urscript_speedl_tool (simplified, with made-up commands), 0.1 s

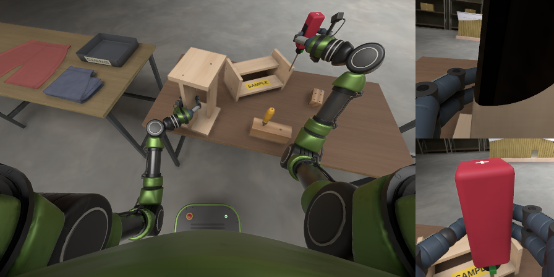R 372 297 617, 4 18 98, 100 -3 -3, 35, tips 0 -23 143, 12 29 147, -12 29 148. L -72 532 532, 35 0 94, 94 -2 -35, 11, tips 0 19 144, 12 -9 145, -12 -10 145. Base. Head 0 60. Camera 700, 0 87 50, 100 0 0

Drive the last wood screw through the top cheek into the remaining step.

right: speedl(in_tool([-0.114, 0.185, 0.094, -0.42, 0.00, 0.10]), a=5)
right: rq_move(216)
right: set_thumb([0.000, 0.000, 0.000])
right: set_index([0.000, 0.000, 0.000])
right: set_middle([0.000, 0.000, 0.000])
left: speedl(in_tool([0.000, 0.000, 0.000, 0.00, 0.00, 0.00]), a=5)
left: rq_move(255)
left: set_thumb([0.000, 0.000, 0.000])
left: set_index([0.000, 0.000, 0.000])
left: set_middle([0.000, 0.000, 0.000])
set_base([0.000, 0.000, 0.00])
set_head([0.00, 0.00])
